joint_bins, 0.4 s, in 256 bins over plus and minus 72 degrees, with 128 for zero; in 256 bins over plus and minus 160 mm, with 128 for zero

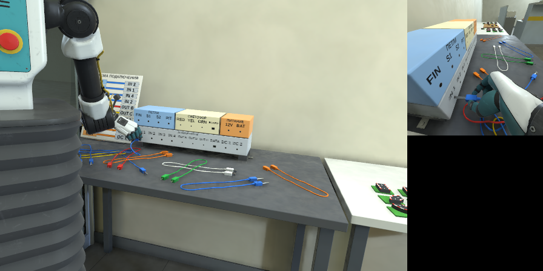R joints 20 15 64 -35 -98 154, 422 -517 63, 30 -52 -80, -86 -51 1, 4, tips 16 34 124, 15 61 125, 7 45 62, -10 43 56, -22 42 51. Torso joints 417. Base. Camera -817 -22 395, 80 -56 -23, -57 -82 6

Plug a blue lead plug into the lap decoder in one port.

130 128 124 128 130 128 0 128 128 128 128 128 128 128 128 128 128 128 128 128 128 128 128 128 128 128
